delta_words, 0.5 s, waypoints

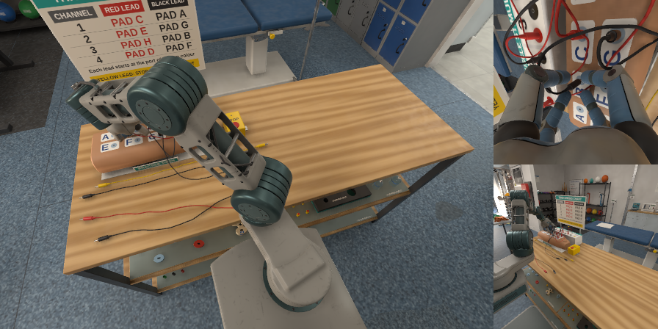R -389 579 555, -16 85 50, -50 37 -78, 31, tips 0 -25 157, 25 0 157, 0 25 158, -24 0 157. Base. Head -18 56. Camera 1525, 0 83 56, 100 0 0

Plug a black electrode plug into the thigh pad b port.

R down 1 tipaway 0 close 16t500508500i492500500m500492500r507500500 B500500500 E501500
